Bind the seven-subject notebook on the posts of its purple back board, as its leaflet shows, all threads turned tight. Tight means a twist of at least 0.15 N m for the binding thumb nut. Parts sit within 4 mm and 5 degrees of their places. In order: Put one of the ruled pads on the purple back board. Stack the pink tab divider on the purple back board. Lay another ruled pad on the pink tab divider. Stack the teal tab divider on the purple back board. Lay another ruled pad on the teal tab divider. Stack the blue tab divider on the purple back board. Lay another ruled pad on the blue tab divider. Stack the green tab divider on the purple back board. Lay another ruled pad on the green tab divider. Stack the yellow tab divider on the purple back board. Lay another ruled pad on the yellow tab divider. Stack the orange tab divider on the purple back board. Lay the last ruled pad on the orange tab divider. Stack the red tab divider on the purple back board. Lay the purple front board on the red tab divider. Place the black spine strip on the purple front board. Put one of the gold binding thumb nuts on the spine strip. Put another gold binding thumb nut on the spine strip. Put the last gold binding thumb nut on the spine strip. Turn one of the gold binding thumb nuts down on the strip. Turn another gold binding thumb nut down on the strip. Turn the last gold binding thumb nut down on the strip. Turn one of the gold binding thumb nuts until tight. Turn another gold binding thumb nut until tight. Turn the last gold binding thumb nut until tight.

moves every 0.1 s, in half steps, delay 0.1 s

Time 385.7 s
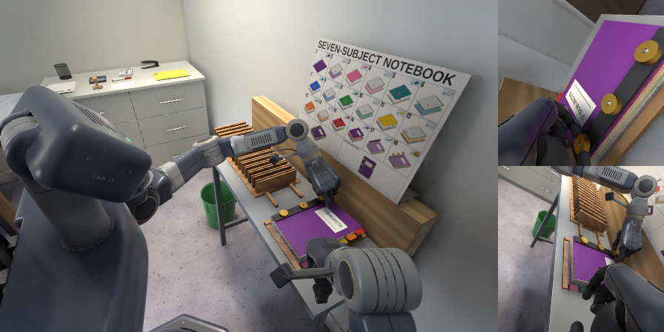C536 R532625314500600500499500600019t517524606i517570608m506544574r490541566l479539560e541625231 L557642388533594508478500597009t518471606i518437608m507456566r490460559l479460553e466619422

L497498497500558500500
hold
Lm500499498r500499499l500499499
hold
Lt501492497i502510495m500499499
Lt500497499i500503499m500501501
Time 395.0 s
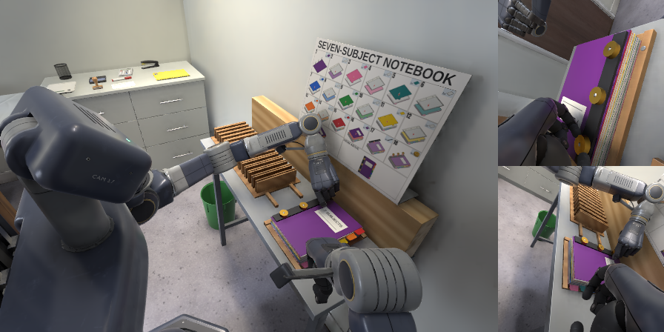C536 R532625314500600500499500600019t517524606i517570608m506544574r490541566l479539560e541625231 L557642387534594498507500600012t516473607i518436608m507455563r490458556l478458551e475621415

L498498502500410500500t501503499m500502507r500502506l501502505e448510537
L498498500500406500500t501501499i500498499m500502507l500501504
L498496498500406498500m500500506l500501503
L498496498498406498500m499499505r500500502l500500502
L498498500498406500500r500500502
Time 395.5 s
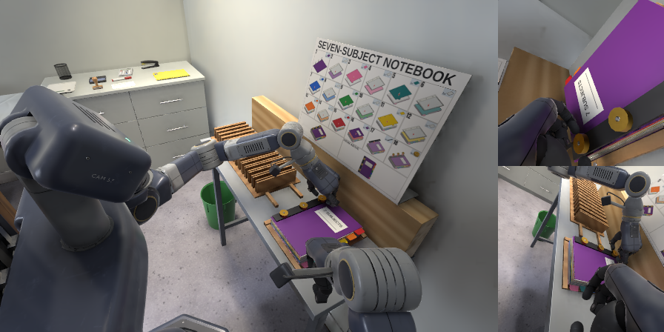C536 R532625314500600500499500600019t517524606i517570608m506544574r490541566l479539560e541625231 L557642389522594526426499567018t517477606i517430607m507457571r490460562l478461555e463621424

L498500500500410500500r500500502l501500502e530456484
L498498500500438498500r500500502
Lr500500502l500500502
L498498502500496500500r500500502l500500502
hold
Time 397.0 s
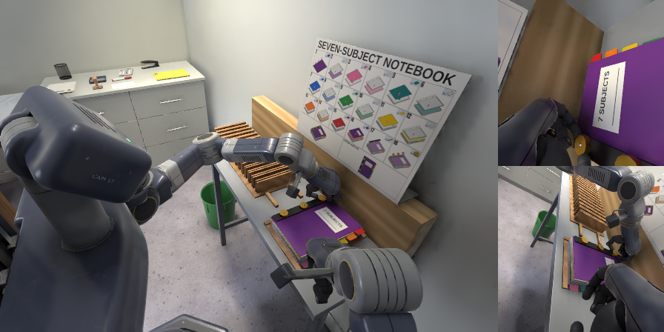C536 R532625314500600500499500600019t517524606i517570608m506544574r490541566l479539560e541625231 L557642389511594533405500533012t517474606i518436608m506457574r490460566l479461559e466616423

L496500499500580500500t501487495i502512494l501500497
L498500500500590500500t502486495i503513494m500500497r500500497
L498500500500594500500m500500497r500500497l501499498
L498500500500596500500m500500497l501499498
L496502499500598500500t502487494i501514493m500500497r500500497l500500498e557490464
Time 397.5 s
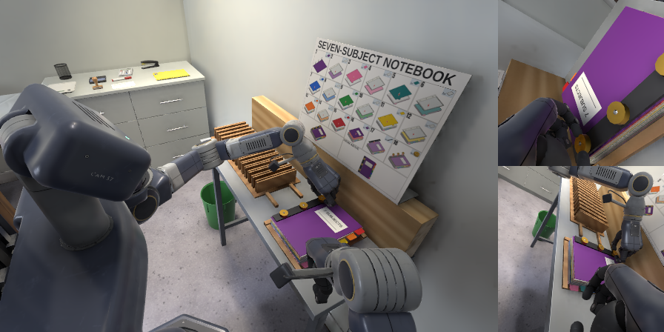C536 R532625314500600500499500600019t517524606i517570608m506544574r490541566l479539560e541625231 L557642388531594515457500591009t517470607i519436608m506457569r490460561l479460555e464622423

L496502499500596500500m500500497l500500498e563462457
L496500499500564500500m500500497r500499497l500500498
hold
Lm500499498l500499498
Lm500499498r499499499
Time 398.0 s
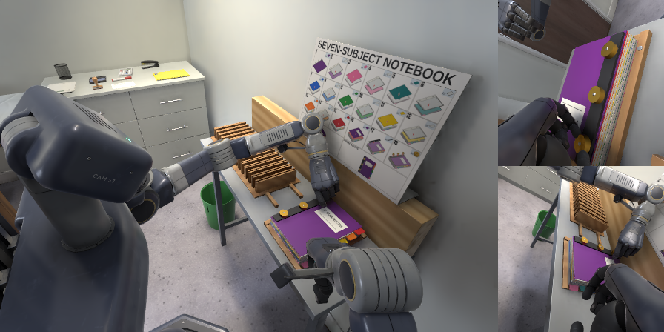C536 R532625314500600500499500600019t517524606i517570608m506544574r490541566l479539560e541625231 L557642387534594495513500599009t517470606i518437608m506457565r491459558l479460553e475618415

Lt502490495i502511494
Lt501496498i501505498m500501500r500499500l500500501
L498500500500498500500t500501500i500499500m500501501r501501501l500501501
L498500500500492500500t500502500i500498500
L498500500502482500500t500504500i500497500m500500501
L498500502502450500500t499504500i499496500
L498500502502416500500t500505500i499495500m500500504r499501502l500500502e439520543
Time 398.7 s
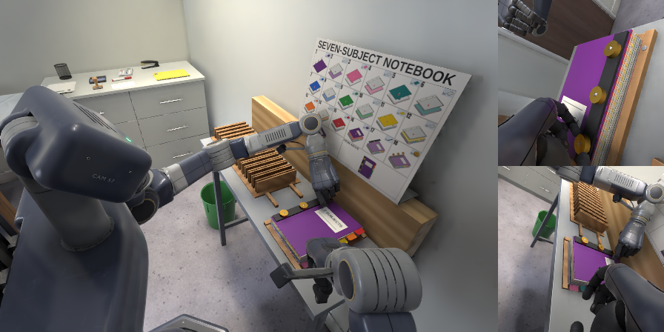C536 R532625314500600500499500600019t517524606i517570608m506544574r490541566l479539560e541625231 L558642387534594500501500600013t516473606i518434608m506457564r491460558l478460552e471620419

L498498502500404498500t500502500m500500506
L498498500498406498500m500500506r499499505l501501505e454484531
L498498500498408498500m500500506r500500504
Re500500500 L498498500500410498500l500500504e498478502
L498498498500410500500i500501500r500500502l500500502e529508482
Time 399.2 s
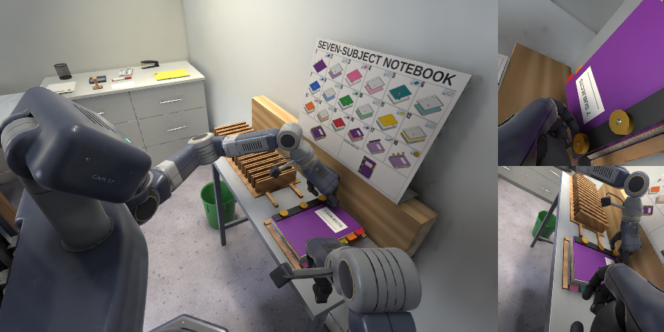C536 R532625314500600500499500600019t517524606i517570608m506544574r490541566l479539560e541625231 L557643389523594525429499570018t516476606i517429608m506457571r490460563l479461557e461617425

L498498498500404500500r500500502l500500502
L500498500500418498500
L498498502500456498500r500500502
hold
L498500502i500499500
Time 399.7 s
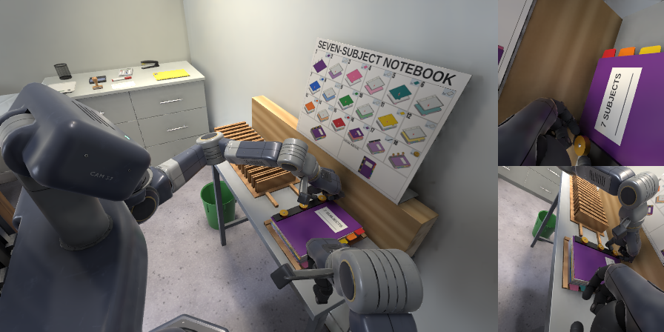C536 R532625313500600500499500600019t517524606i517570608m506544574r490541566l479539560e541625231 L556642389502594534400500505018t516476606i517431608m506457574r490460566l479461560e469614420

hold
Lt501495500i501505500
hold
hold
Lt500502500i500505500m500500501
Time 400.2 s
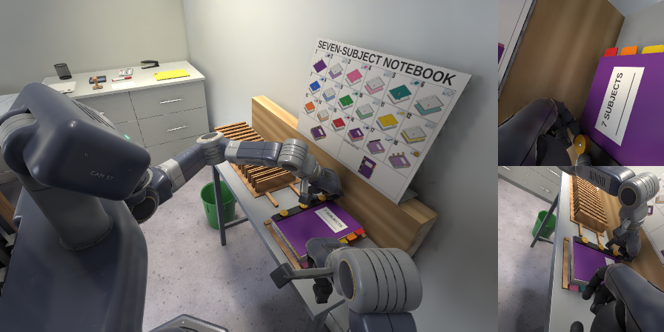C536 R532625314500600500499500600019t517524606i517570608m506544574r490541566l479539560e541625231 L556642389502594534400500505012t517473607i518435607m506457574r490460566l479461560e469614420

hold
Li499500500
Lt501496498i501503498m500500499r500500499l500500499
Lt501490496i502508496m500500497r500500497l501500497
Lt501486495i502512494
Lt501490496i502510495m500500497r500500497
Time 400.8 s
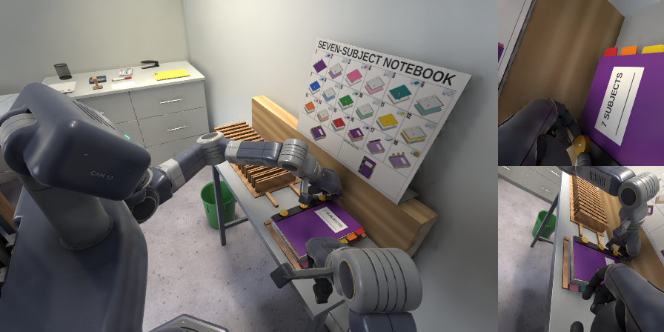C536 R532625314500600500499500600019t517524606i517570608m506544574r490541566l479539560e541625231 L556642389502594534400500505010t518472606i518437607m507457573r490460565l479461559e469614420

L498498500500506500500t500493498i501508497m500500497r500500497l501500497
L498498500500516500500t500495499i501506498m500500497r500500497
L498500498500536500500m500500497r500500497
L498500500500566500500t500496498i501507497m500500497r500500497l500500498
L498500500500586500500t500495497i501508497m500500497l500500498
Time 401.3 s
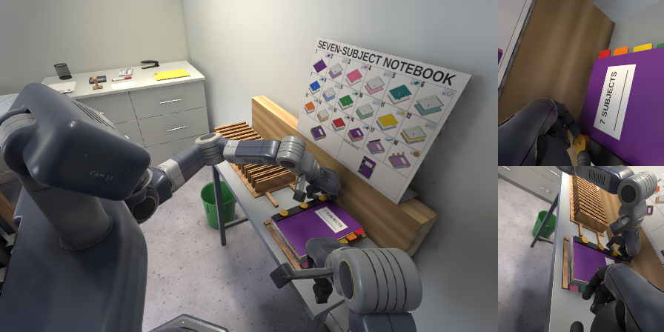C536 R532625314500600500499500600019t517524606i517570608m506544574r490541566l479539560e541625231 L556642389508594533404499526009t517471607i518437608m507457568r490460560l480461554e465618423

L498500500500590500500t501494497i502509496m500500497r500499498e482528508
L498500500500590500500t501492496i502510495m500500497l500499499
L498500500500592500500t500491495i502512494m500499498r499499499l500499499
L497500497500592500500t500489495i503513493r499499499
L497502497500592500500t498488495i503515492m500499499l500499499
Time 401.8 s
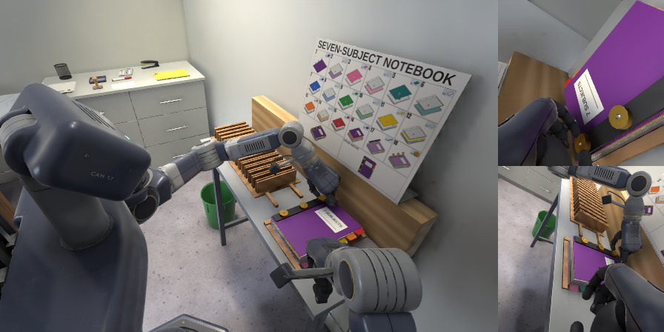C536 R532625314500600500499500600019t517524606i517570608m506544574r490541566l479539560e541625231 L557642389529594518449499586009t520470606i517436608m507456564r490460558l479460552e465623422

L497500497498576498500i503516491m500499499r500499499e544480469
L497500497500538498500r500499499l500499499
Ll500499499
hold
L498500500500502502500t496489495r500498499
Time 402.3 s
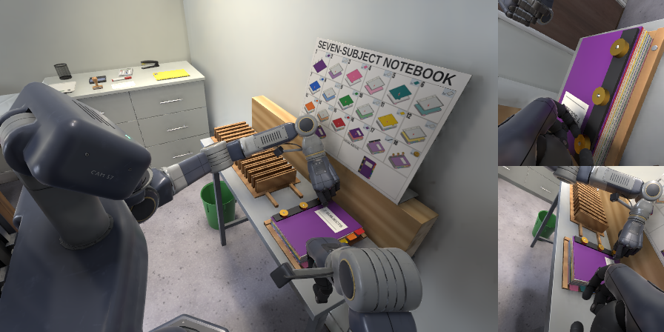C536 R532625314500600500499500600019t517524606i517570608m506544574r490541566l479539560e541625231 L557642388535594501498500600009t521470606i517436609m507455563r490458556l478459551e472621417

hold
hold
Lt497494498i502509495
L498500500502500498500t500499500i500501500r500501500
L498500500502498500500t500501500i500499500
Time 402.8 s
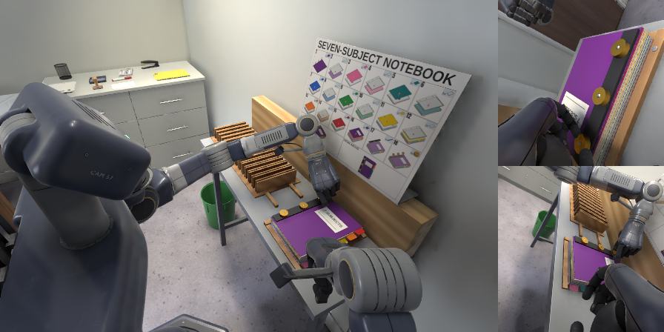C536 R532625314500600500499500600019t517524606i517570608m506544574r490541566l479539560e541625231 L557642388534594500498500600009t521470606i517436609m507455563r490457556l478458551e473621417

L498500500500492500500t500503501i500497500
L498500500500456500500t500505500i500496500
L498500500500418500500t499507501i499494499m500501502r500501502l500501501
L498498502500406498500t497504500m500501506r500503503l501503503e452504532
L498498500500410498500t497501500i500498499r500501506l500501504
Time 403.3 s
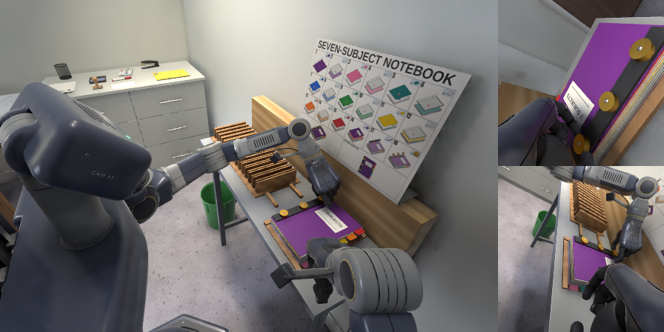C536 R532625314500600500499500600019t517524606i517570608m506544574r490541566l479539560e541625231 L557643388530594515457499590018t521477606i517431609m507456564r490458557l478459551e464623423

L498498500498442498500t497499500m500500506r500501504l500501503
L498496500498478498500m500500506r500500503l500500506
L498498500r500500502
Lt499500500m500500503r500500502
Lt500498500i500503500r500500504
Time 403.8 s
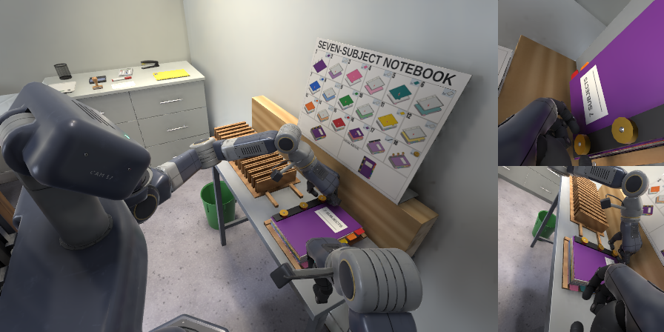C536 R532625314500600500499500600019t517524606i517570608m506544574r490541566l479539560e541625231 L557642389524594525428500569018t517476607i517429608m507456573r490460563l478461559e462622424

Lt500495500i500506500
hold
Li501506500
Li501506500
Lt499503500i500501500
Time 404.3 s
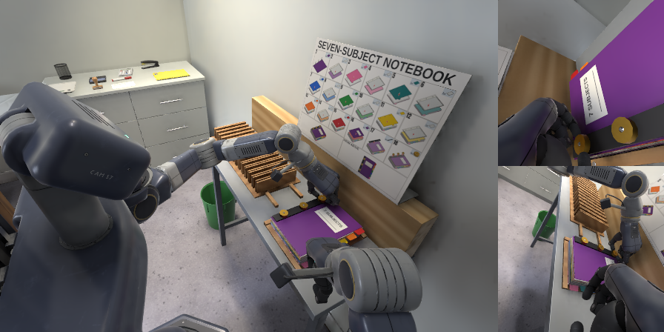C536 R532625314500600500499500600019t517524606i517570608m506544574r490541566l479539560e541625231 L557642389524594525428500570011t517472607i517435608m507456574r490460566l478461559e462622424

Lt500498498i501504497r500500499
Lt501492496i502509494m500500497r500500497l501500498
Lt501487495i502513493
L498498500500518500500m500500497r500500497l501500497
L498498500500542500500t501487495i503514493m500500497r500500497
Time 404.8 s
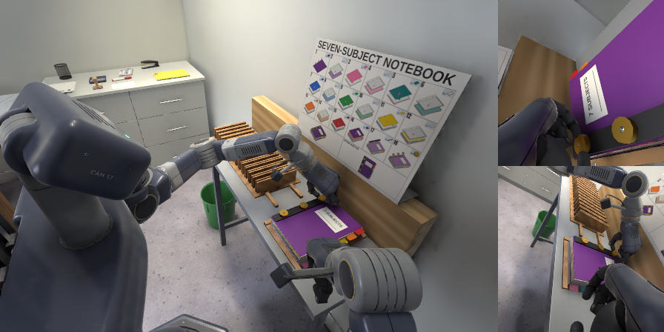C536 R532625314500600500499500600019t517524606i517570608m506544574r490541566l479539560e541625231 L557642389524594524429500571009t518471606i518437607m507456571r490460563l479460558e462622424

L498500498500552500500i503515493m500500497r500500497l500500498e514506491
L498500498500554500500i503516492m500500497r500500497l500500498
L497500497500538500500
Lt497488495m500500497r500500497l500499498
hold
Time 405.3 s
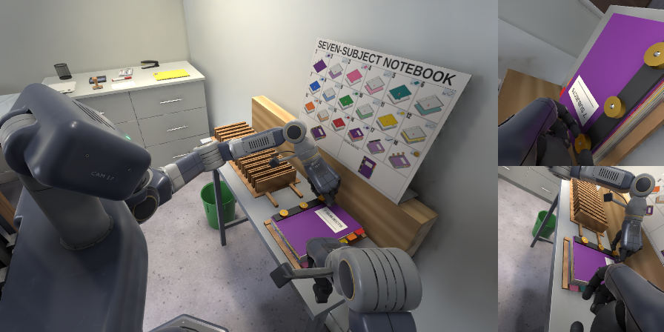C536 R532625314500600500499500600019t517524606i517570608m506544574r490541566l479539560e541625231 L558642388532594514461500592009t521471606i517437609m507456567r491460560l479460555e466623422

Lt496488495i503516490m500500497r500499498l500499498
L498500498500502500500t497490496i503514492
L498500498500508500500t499496498i502506497m500499500
L498500500500514500500t500501500i500499500m500500502r500501501l500500501
L500500500500518500500t500502500i499498500
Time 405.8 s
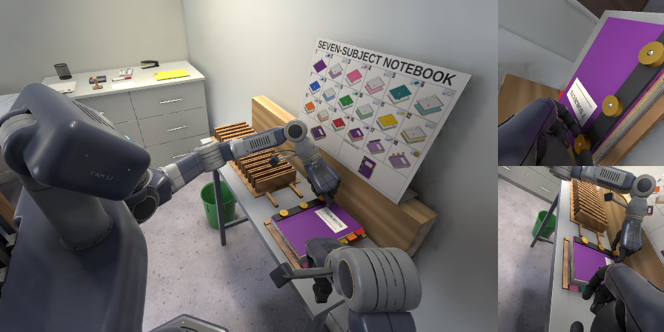C536 R532625314500600500499500600019t517524606i517570608m506544574r490541566l479539560e541625231 L557642388532594512466500594009t521471606i518436609m507456564r491459557l478459552e466623421

L500500498500518500500t500504501i499497500
L500500500500516500500t500505502i500496500
L498498500500514500500t498506500i500494499m500500503r500500502l500500502
L498498500500510500500t497503500i500496499m500500505l500500503
Lt497500499m500500506r499499505l501502505
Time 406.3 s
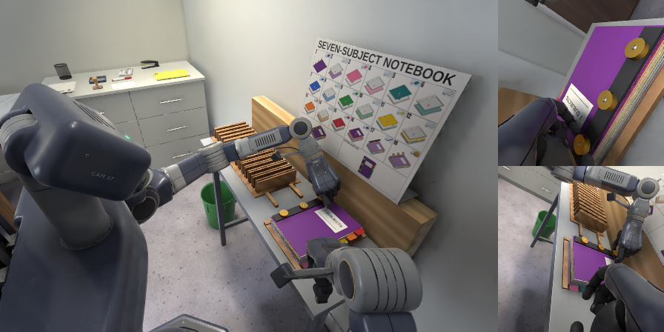C536 R532625314500600500499500600019t517524606i517570608m506544574r490541566l479539560e541625231 L558642387533594507481500598020t519478607i517429609m507456569r491460560l478459555e469623419

Li500500499m500500505l501502503
Lt499499500r500500502l501501503
Lr500500502
L498492502500492498500r500500502l500500501
L496482499500480500500l500500501e488492509
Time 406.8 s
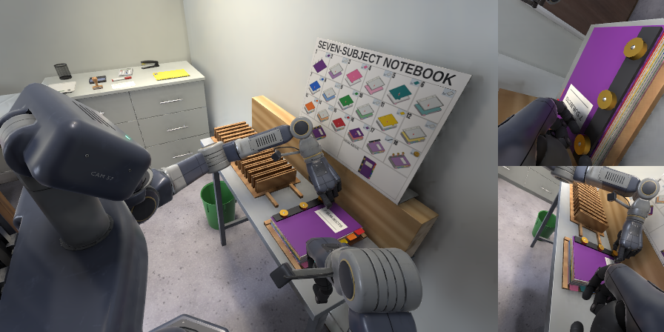C536 R532625314500600500499500600019t517524606i517570608m506544574r490541566l479539560e541625231 L558642388533594508479500598019t518477607i517430608m507456574r490460565l479461559e469623420

L489476495498462502500m500500501r500500501e478488517
L477476491497442505500r500500501e468486523
L464482486494428509500e464486525
L453492479491420510500e462478524
L450496478488414509500
